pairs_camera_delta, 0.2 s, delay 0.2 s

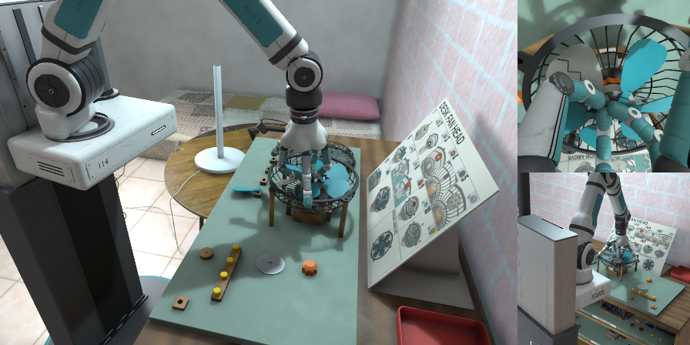R 107 11 841, 7 84 54, 96 -20 19, 7, tips 0 -11 132, 113 -36 129, 7 9 133, -7 9 133, -110 -35 132. Base. Camera 567, 0 -85 -52

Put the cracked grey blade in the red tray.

position x=+0 y=+0 z=+0 grip=-7 thumb thumb_x=+0 thumb_y=+3 thumb_z=-2 index index_x=-2 index_y=+0 index_z=+2 middle middle_x=-3 middle_y=-4 middle_z=-2 ring ring_x=+3 ring_y=-4 ring_z=-2 little little_x=-2 little_y=-1 little_z=-2 | base forward=+0 left=+0 turn_left=+0.0
